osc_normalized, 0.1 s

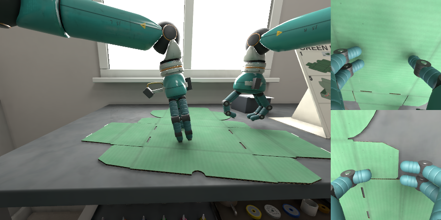R 628 -207 24, 0 8 -100, -4 -100 -8, 40, tips 0 -29 129, 12 28 130, -12 28 130. L 528 -9 19, -3 -21 -98, 100 0 -3, 72, tips 0 44 144, 12 -46 145, -12 -43 145. Base. Camera 189 9 153, 97 9 -23, 9 -100 0

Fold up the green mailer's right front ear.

[-0.003, -0.005, -0.053, 0.000, 0.000, 0.000, 0.37, 0.000, 0.000, 0.000, 0.000, 0.000, 0.000, 0.000, 0.000, 0.000, 0.000, 0.000, 0.000, 0.000, 0.000, 0.000, 0.10, 0.000, 0.000, 0.000, 0.000, 0.008, 0.000, 0.000, 0.000, 0.000, 0.000, 0.000, 0.000]
